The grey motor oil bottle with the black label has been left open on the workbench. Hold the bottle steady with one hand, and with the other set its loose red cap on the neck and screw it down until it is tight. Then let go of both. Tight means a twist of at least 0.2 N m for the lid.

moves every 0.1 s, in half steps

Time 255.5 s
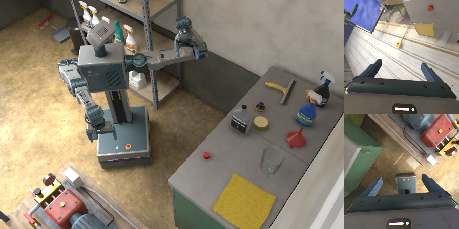C552 R401838474500600500400500491110e360816548 L512789573511529405589540522110e534851659

R495498505 L496496501
R495496505e502502498 L496494501e501500494
R495492505e502496498 L496488501e501494494
R495484505e502486500 L498478504e501486494
R495474505e502476500 L498468504e501476494
R495462505e502468498 L496458503e501466494
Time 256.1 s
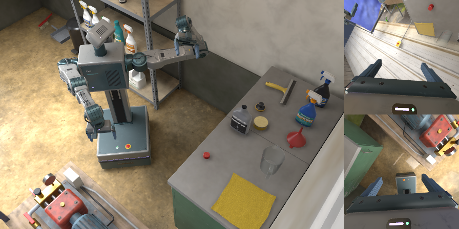C552 R401836474500600500400500491110e359814548 L512787573511529405589540522110e534849659

R495452505e502458498 L496450501e501456492
R495444505e502458496 L496440501e496438516
R496436503e501456494 L496432501e486418545
R498428504e500450496 L496422501e477398570
R495426505e500446498 L496422503e484408548
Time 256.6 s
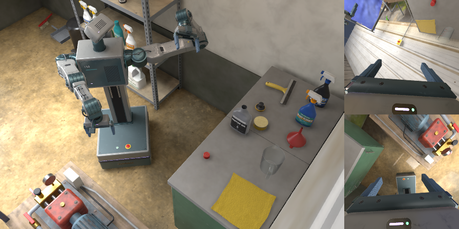C552 R401824474500600500400500491110e359805548 L512775573511529405589540523110e532836666

R495428505e500442500 L496426503e491422523
R496436503e502442498 L496432501e503442492
R498436502e502440500 L498434500e503440494
R500438502e502440500 L498434500e503444490
R498434504e502438500 L498434502e503442492
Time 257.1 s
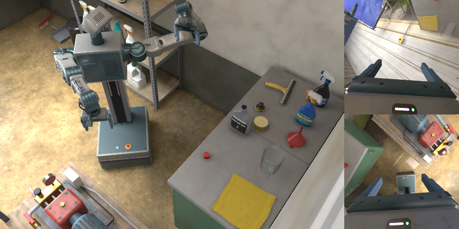C552 R401811474500600500400500491110e359793548 L512762572511530405589540523110e531821669

R495434505e502440500 L495432505e503444490
R495434505e502440500 L495432505e503442490
R495434505e502440500 L496432503e503442494
R498436504e502440500 L496432501e500440496
R498434504e502438500 L496432500e500438498
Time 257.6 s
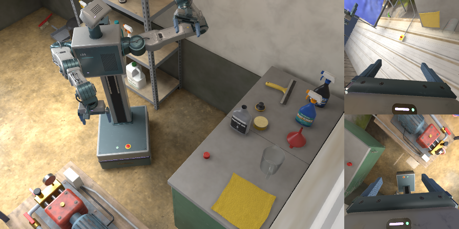C552 R401799474500600500400500491110e359781548 L511749573511529405589540523110e531809669

R498434504e502440500 L496432501e500438498
R495432505e500438500 L496432503e500438498
R495434505e500440500 L496432503e500440496
R495434505e500440500 L496432503e503440494
R496436503e500440500 L498434502e503442490
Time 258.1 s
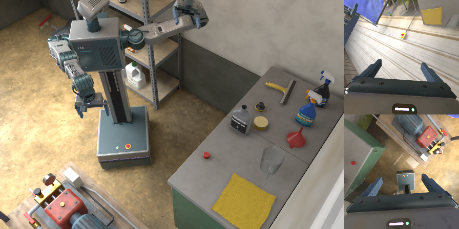C552 R401786475500600500400500491110e359768548 L511737573511529405589540523110e531796670

R496436503e500442498 L498434502e506446487
R496436503e500440500 L498432502e503440494
R496436503e502440500 L496434501e505446489
R495436505e502440500 L496434503e503444490
R495434505e502440500 L496432503e500440498
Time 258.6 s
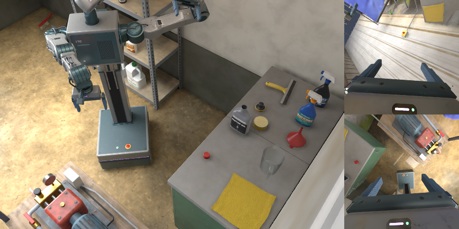C552 R401774474500600500400500491110e359756548 L512725573511529405589540523110e531784669

R495436505e502440500 L496434503e503442492
R495434505e502440500 L496432501e500438498
R495434505e502440500 L496432503e503442492
R496436503e502440500 L496434501e503444488
R495440505e502442498 L498438504e512458467
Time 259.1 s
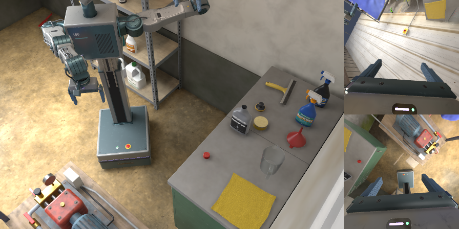C552 R401761474500600500400500491110e359743548 L511712573511529405589540523110e531771669

R495448505e502436502 L496446501e523480428
R496458503e501442504 L496454501e524490422
R498468504e501456504 L496464500e515490441
R498478504e502474502 L498476500e508488471
hold
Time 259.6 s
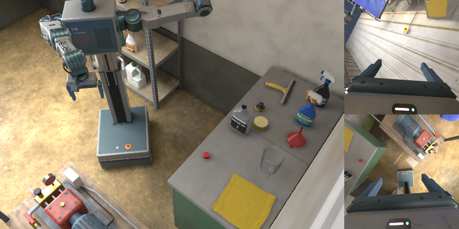C552 R401755474500600500400500491110e360732548 L512705572511529405589540522110e534767659

L495490505
hold
hold
hold
hold
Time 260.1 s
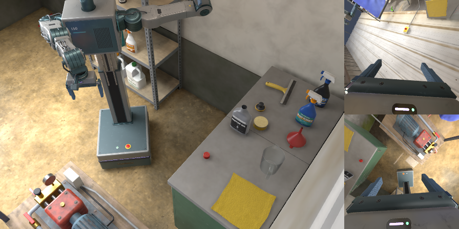C552 R401754474500600500400500491110e360732548 L512705573511529405589540522110e534767659

hold
hold
L498496498500498502500
L505498491499494508500
Re502500500 L513504477498490514500
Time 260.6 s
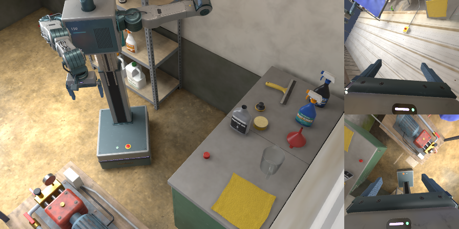C552 R401754474500600500400500491110e360733548 L512705572512529405587542524110e534766660

L522508464498484520500
L530516449497480526500
L540522436496474532500e503502478
Re502498502 L547530429495470538500e503504476
L554536422493466543500e503504478
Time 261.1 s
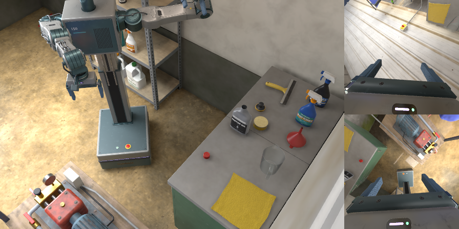C552 R401754474500600500400500491110e360733548 L520710560520531407573559535110e535768654

Re502496502 L558546419490462547500e504512468
L565556411488458549500e505518462
L570570406486454551500e505522460
L576584403483452552500e505528458
L578598403480450552500e503534460
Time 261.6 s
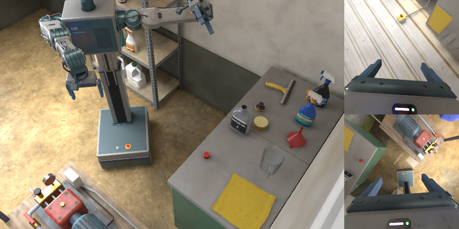C552 R401754474500600500400500491110e360733548 L534723542536533413536582545110e536770648

Re502498502 L582610407476448551500e503540462
L581622413474446551500e502544466
L580632423470446549500e500550470
L577644433466448544500
L574654443465448542500
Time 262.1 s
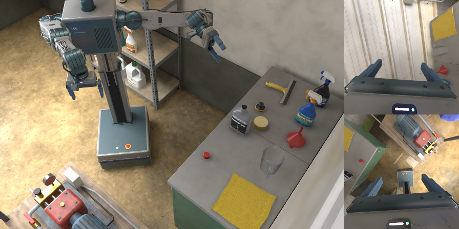C552 R401754474500600500400500491110e360732548 L550748524555532423491594533110e536778642

L568662452463452538500
L563668463461454536500
Re502496502 L557672475460458531500
L550674488460464527500
L542672501461468523500
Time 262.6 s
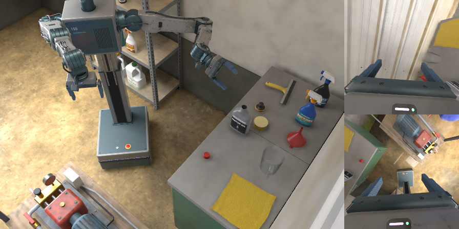C552 R401754474500600500400500491110e360732548 L563782517569527433464593501110e535789640

L535670514461472521500
L525664523461478521500
L518660530463482520500
L514652536468486518500
L507646541470490516500
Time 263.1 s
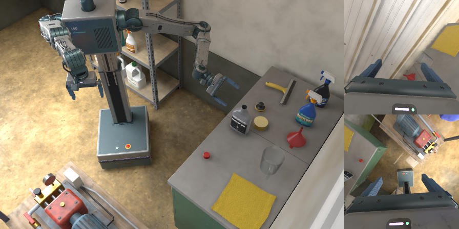C552 R401754474500600500400500491110e360731548 L568814521575521437454585473110e533801645

L503634545472494515500
L498624548476496515500
L496612550478498513500
L494598550482500512500
L492586545484500512500
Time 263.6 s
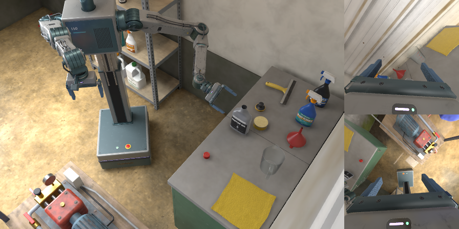C552 R401754474500600500400500491110e360731548 L568838529575518436448575459110e530808652

L491572541487502510500
L492560535491500509500
L492544529493500507500
L493530521495500505500
hold
